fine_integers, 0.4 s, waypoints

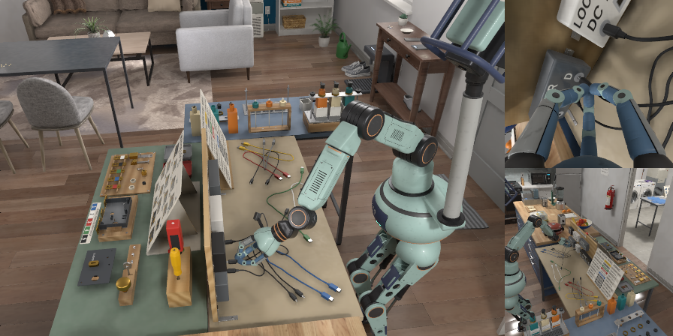R 651 269 943, 78 -5 -63, -63 3 -78, 1, tips 0 -8 147, 8 5 147, -8 4 147. Base. Camera 706 1237 1965, -9 -82 -57, -99 12 -2
65074,26914,94300,-16554,17417,-8400,139,0,-813,14694,787,481,14699,-761,429,14684,0,0,0

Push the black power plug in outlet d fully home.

65753,26936,94122,-16556,17412,-8398,0,0,-251,14534,129,75,14443,-135,39,14447,3,-1,-1
